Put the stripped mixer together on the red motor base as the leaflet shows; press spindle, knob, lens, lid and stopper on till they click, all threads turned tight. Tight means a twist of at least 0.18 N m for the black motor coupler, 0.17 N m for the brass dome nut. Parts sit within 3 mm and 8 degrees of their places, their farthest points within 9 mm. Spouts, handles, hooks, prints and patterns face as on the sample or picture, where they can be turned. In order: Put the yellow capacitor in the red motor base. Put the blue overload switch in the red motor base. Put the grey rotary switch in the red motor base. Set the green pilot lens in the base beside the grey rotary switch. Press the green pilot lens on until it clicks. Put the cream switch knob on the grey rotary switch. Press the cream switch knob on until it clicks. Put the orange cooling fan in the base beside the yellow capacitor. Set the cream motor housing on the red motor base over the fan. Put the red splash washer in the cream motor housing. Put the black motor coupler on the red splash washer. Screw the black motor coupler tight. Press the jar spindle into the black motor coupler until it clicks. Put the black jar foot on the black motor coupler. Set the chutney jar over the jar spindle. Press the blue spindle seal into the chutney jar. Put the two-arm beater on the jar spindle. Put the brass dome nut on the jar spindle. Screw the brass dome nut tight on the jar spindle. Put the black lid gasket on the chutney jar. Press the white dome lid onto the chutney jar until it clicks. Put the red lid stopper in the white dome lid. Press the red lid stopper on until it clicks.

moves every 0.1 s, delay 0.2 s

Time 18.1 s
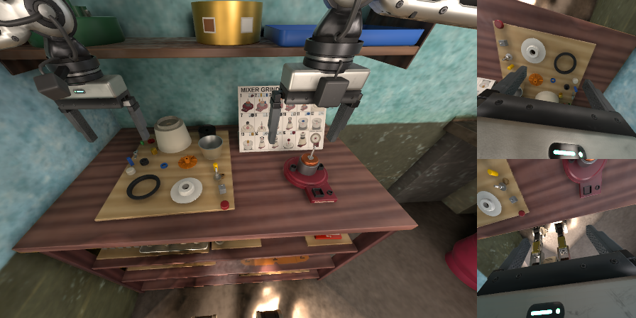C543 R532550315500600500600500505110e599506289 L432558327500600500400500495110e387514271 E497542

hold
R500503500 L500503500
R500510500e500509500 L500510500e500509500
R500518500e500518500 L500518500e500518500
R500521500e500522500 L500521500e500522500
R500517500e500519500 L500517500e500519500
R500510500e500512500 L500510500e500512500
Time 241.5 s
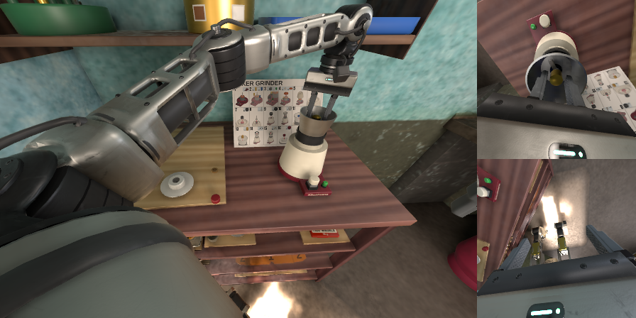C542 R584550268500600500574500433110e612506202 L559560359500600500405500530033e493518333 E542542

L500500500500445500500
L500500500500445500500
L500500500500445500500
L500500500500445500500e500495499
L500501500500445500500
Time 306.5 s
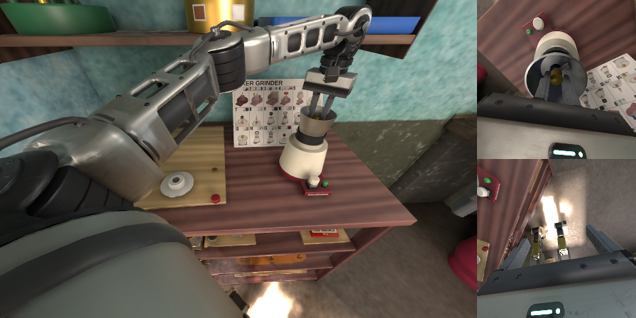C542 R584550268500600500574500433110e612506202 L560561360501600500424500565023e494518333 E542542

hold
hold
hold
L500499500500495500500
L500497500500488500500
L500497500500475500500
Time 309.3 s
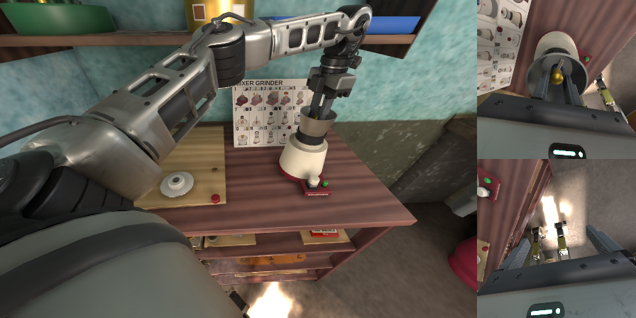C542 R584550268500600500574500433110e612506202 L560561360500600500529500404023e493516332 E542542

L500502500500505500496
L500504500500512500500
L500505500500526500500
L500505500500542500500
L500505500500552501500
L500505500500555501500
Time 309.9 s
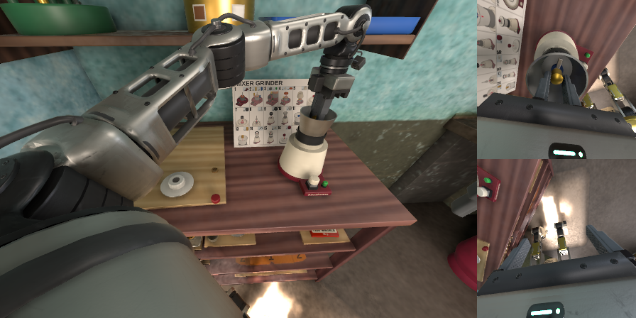C542 R584550268500600500574500433110e612506202 L560561360501600500502500400023e493516333 E542542

L500505500500544500500
L500505500500523500500
hold
hold
L500504500499500501490
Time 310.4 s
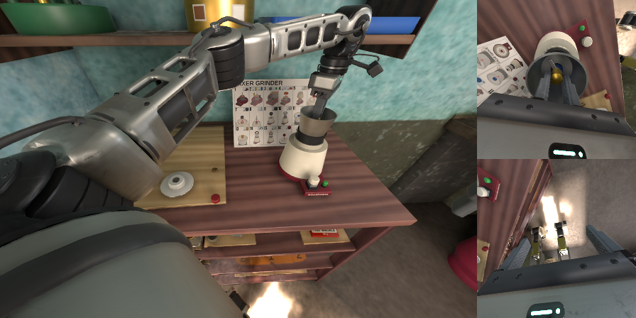C542 R584550268500600500574500433110e612506202 L560561360501600500438501422023e493517333 E542542

L500503500499501500500
L500503500500505500500
L500503500500508500500
hold
hold
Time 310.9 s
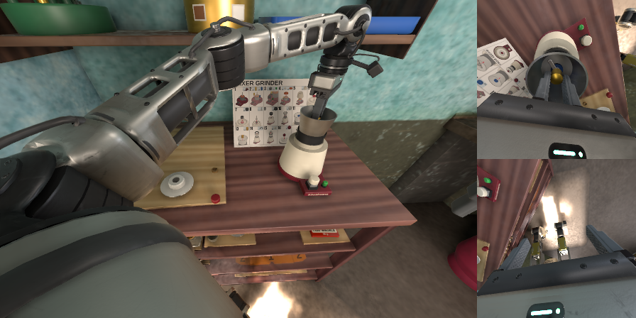C542 R584550268500600500574500433110e612506202 L560561360501600500434501424023e493517333 E542542

hold
L500504500500509501506
L500505500500520501500
L500505499500535500500
L500505499499548500500
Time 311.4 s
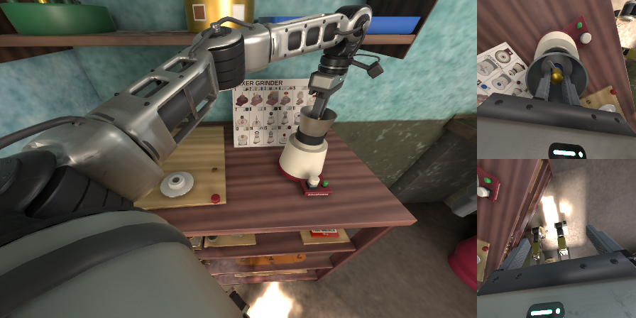C542 R584550268500600500574500433110e612506202 L560561360500600500426500432023e494517333 E542542

L500505499499554501500
L500505499500552501500e500500500
L500505500500534501500
hold
L500505499499503500500
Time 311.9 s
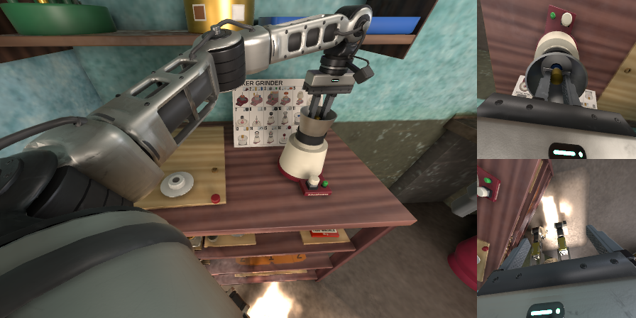C542 R584550268500600500574500433110e612506202 L560561360501600501400501509023e493517333 E542542

hold
hold
L500504499499500501490
L500503499499501501500
L500503499500505501500
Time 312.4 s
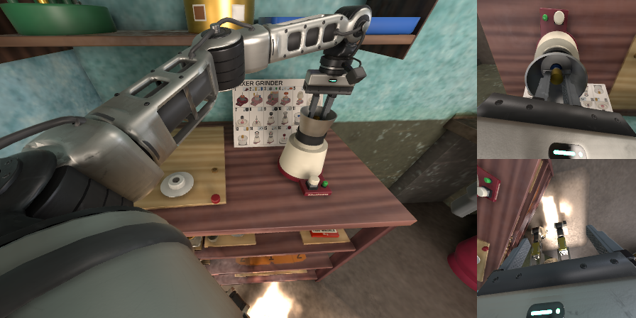C542 R584550268500600500574500433110e612506202 L560561360501600500401501514023e493517333 E542542

L500503499500508500500
hold
hold
L500503499499501501500
hold
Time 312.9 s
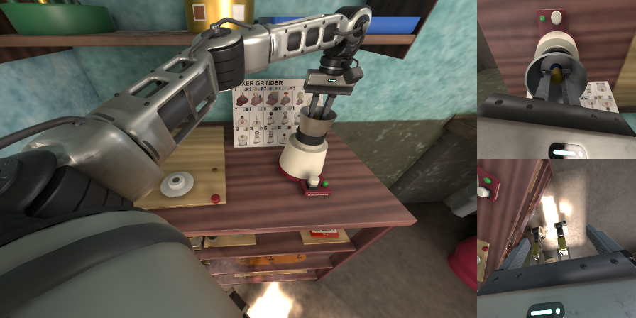C542 R584550268500600500574500433110e612506202 L560561360501600500402501521023e493518333 E542542

hold
L500504499500509500506
L500505499500518500500
L500505500500526501500
L500505500499530501500
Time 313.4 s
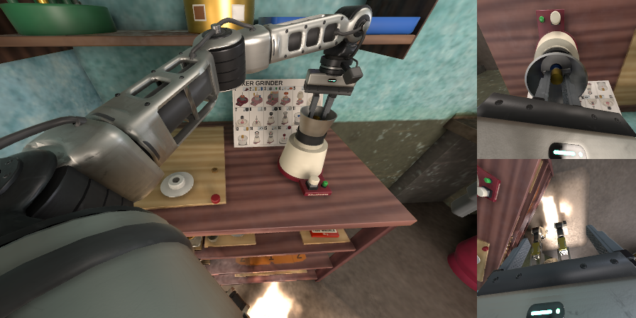C542 R584550268500600500574500433110e612506202 L560561360501600500406501533023e493518333 E542542

L500505499499521500500
L500505499500509500500
hold
hold
L500504500499501501490
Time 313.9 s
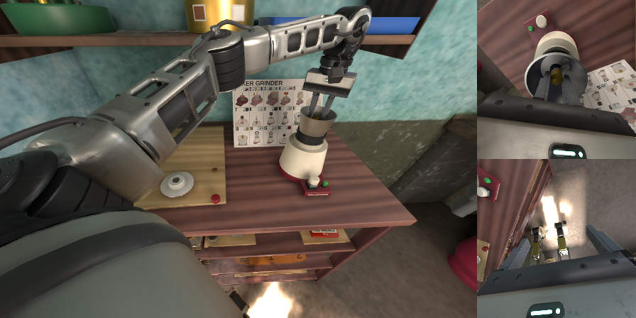C542 R584550268500600500574500433110e612506202 L560561360501600500419500558023e493518333 E542542

L500503500
L500503499500505500500
L500503499500509500500
hold
hold
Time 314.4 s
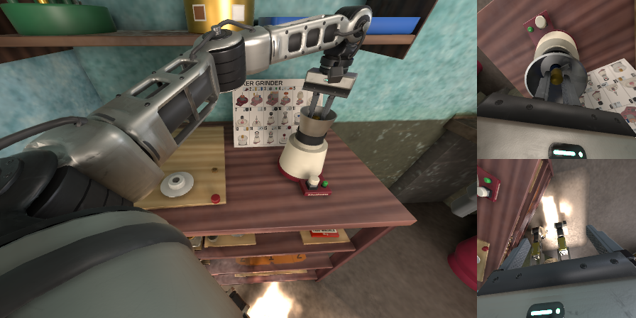C542 R584550268500600500574500433110e612506202 L560561360501600500422500563023e493518333 E542542

hold
L500503500499506500500
L500503500499510500500
L500503499500509501500
hold
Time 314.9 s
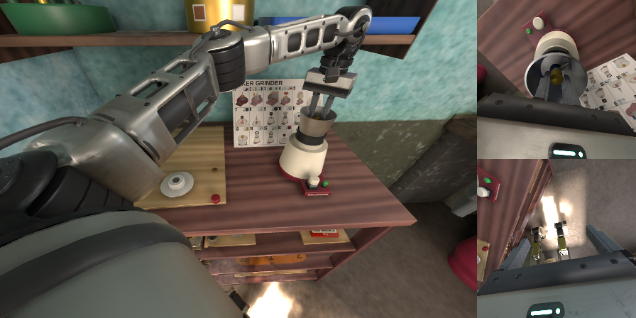C542 R584550268500600500574500433110e612506202 L560561360501600500426500567023e493518333 E542542

hold
L500503500499500500513
L500502500
L499497500
L499490499
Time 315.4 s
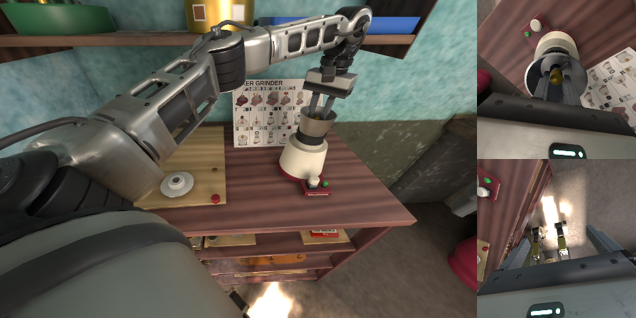C542 R584550268500600500574500433110e612506202 L560562360500600500429501570036e494519333 E542542

L497481499500499501500
L493475497500498501500
L480477492498494502500
L467484488497489503500
L455495486495486503500
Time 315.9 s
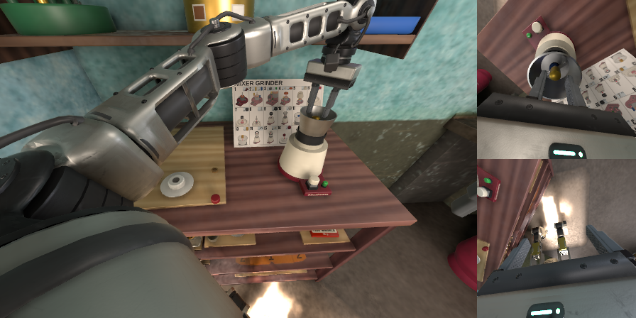C542 R584550268500600500574500433110e612506202 L557553359499600499428500569036e491514333 E542542

L450505483495484504500e447498514
L448514482494484504500e445499510
L448519482493484504500e446505507
L449522484493483503500
L450522486493483503500
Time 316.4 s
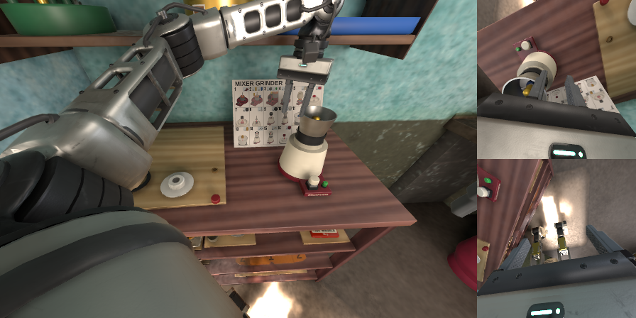C542 R584550268500600500574500433110e612506202 L533554350495599490412500547036e464514340 E542542

L450523486493484503500
L450523487493484502500
L450523489493484502500
L450523491492484501500
L451522493493484501500
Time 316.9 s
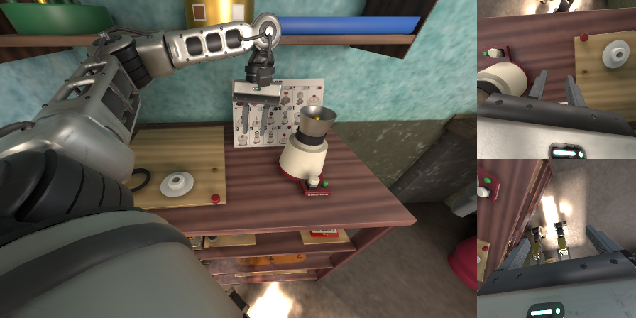C542 R584550268500600500574500433110e612506202 L506566343496597477402500519036e436523337 E542542

L451522494493484501500
L451522496493485500500
L451522498493484500500
L450520500493484500500
L450519501493484499500
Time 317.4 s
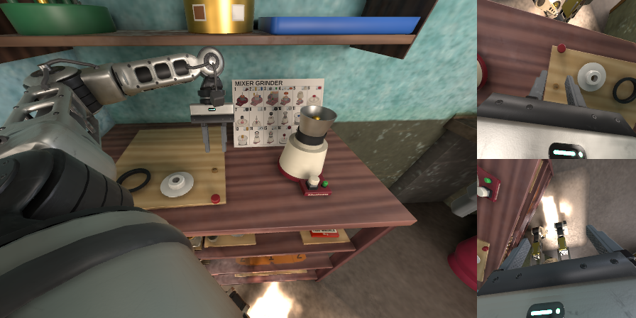C542 R584550268500600500574500433110e612506202 L480578340504593464401500489036e412533324 E542542

L450519502494484498500
L450519504494484498500
L450518506494484498500e482508472
L451518507494484498500e486507476
L452518508494484497500e490507481
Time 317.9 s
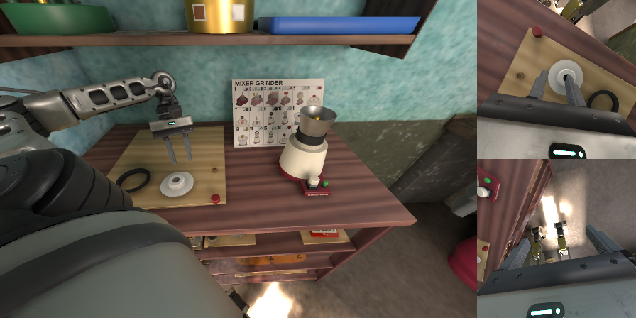C542 R584550268500600500574500433110e612506202 L453588341519588456408500460036e397538307 E542542

L452518509494485497500
L454517510495485497500
L458516509496486497500
L469512507497490498500
L480508505499494499500
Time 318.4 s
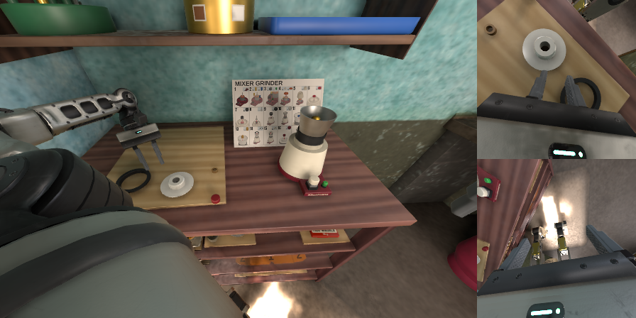C542 R584551268500600500574500433110e612506202 L428597346538581455424500435036e394540300 E542542

L491504503500497500500
hold
hold
hold
L501503500
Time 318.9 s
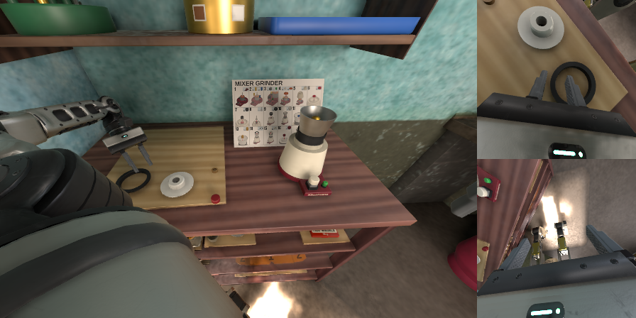C542 R584551268500600500574500433110e612506202 L420600348543580457430500429036e394540301 E542542

L501507501
L501511501
L501514501
L500513500
L500509500
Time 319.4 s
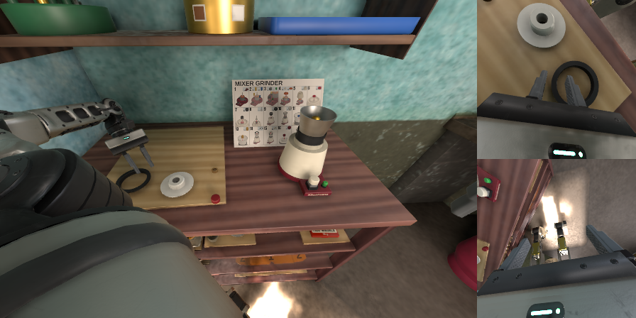C542 R584551268500600500574500433110e612506202 L421604348542580457429500429036e395540302 E542542

hold
hold
L500500500500500500464
hold
hold
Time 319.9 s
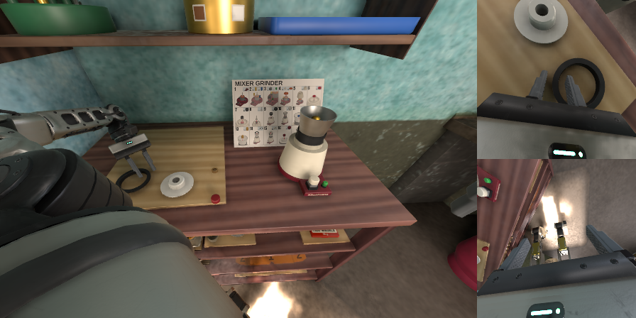C542 R584551268500600500574500433110e612506202 L421607348542580457429500429033e396540303 E542542

hold
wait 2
L501496500
L504490501500499500500
L513482501500496500500e496503491
L523476501500493500500e495503489
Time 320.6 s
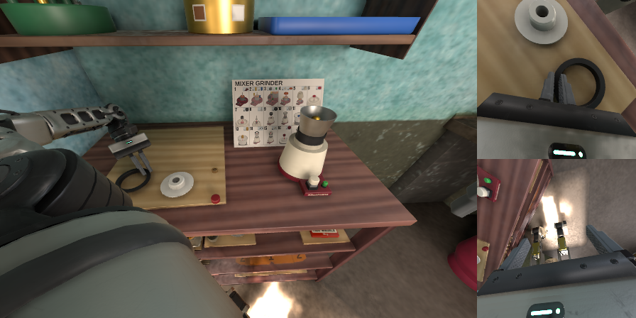C542 R584551268500600500574500433110e612506202 L421605348543580458430500429011e395540303 E542542

L535473502500491500500e496502491
L544474502500488500500e497501493
L548476501500487500500e498503495
L549477500500486499500e499500498
L549477500500486499500
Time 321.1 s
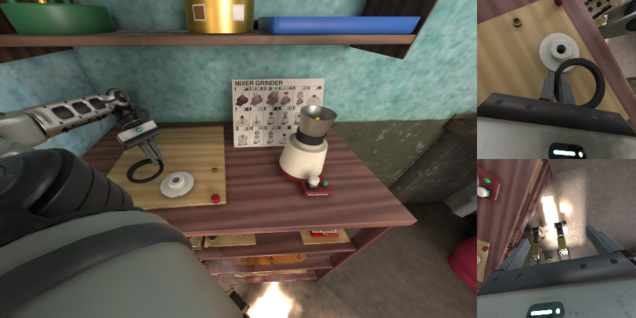C542 R584550268500600500574500433110e612506202 L440592349549580466444499417011e393541298 E542542

L549477499500486499500
L549477499500486499500
L549477499500486499500
L549477499499486500500e507500514
L549477499499486500500
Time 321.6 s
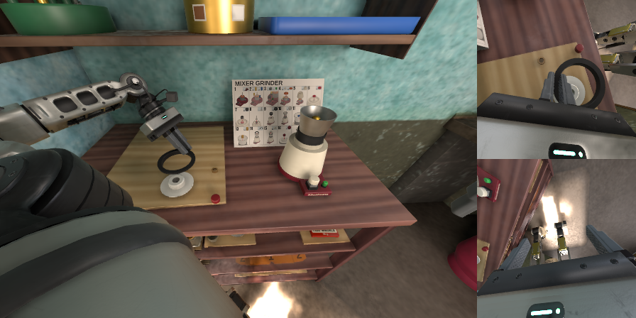C542 R584550268500600500574500433110e612506202 L467580348557580480466500406011e394540300 E542542

L548477500500486499500
L548477500500486499500
L548477501500486500500
L548477503500487500500
L547478505500487500500
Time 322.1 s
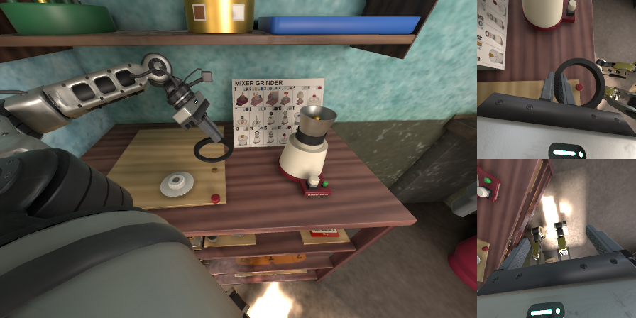C542 R584550268500600500574500433110e612506202 L492567348560580495491500400011e401537312 E542542

L546477507500486499500
L546477509500486499500
L546477512500486499500
L546477514500486500500e540480527
L545478516500485500500
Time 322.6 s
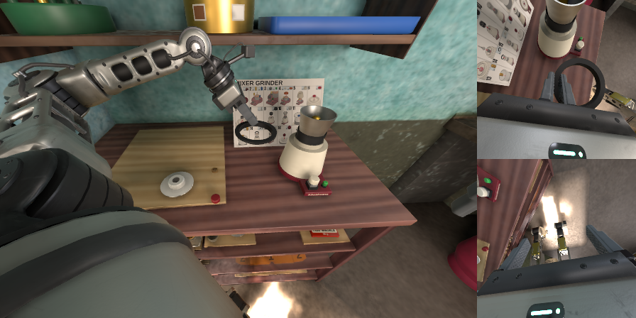C542 R584550268500600500574500433110e612506202 L517555352559580509515500401011e418530328 E542542

L545482519500485500500
L545488522500486500500
L545493525500486500500
L543498526500486499500
L536503523501488499500
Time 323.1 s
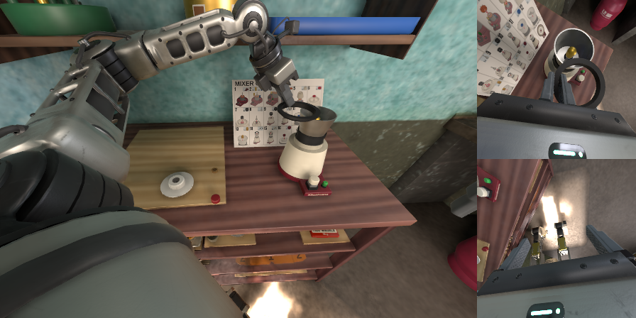C542 R584551268500600500574500433110e612506202 L542547363554580524540500409011e443521339 E542542

L527506518501491500500e531495503
L515507510500495500500e517496501
L506506505
L500504502
hold
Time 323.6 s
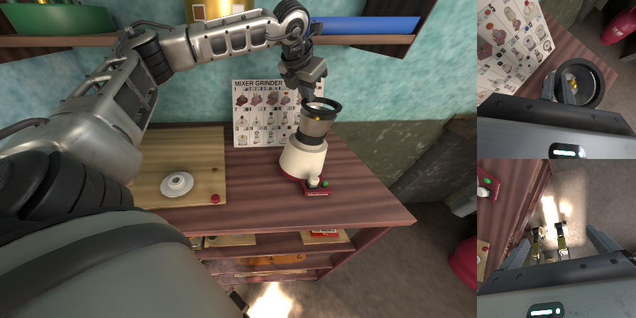C542 R584551268500600500574500433110e612506202 L555549370551580532552500415011e456519341 E542542

hold
hold
L500502500500499500500
L500505500
L500509500
L500511500
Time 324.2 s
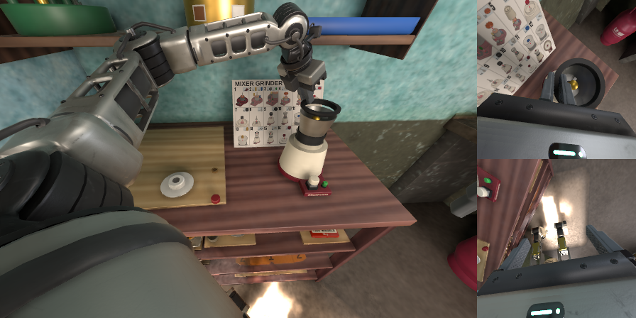C542 R584551268500600500574500433110e612506202 L554551370551580532553500415011e456519341 E542542

L500511500
L500510500
L500510500
hold
L499505500
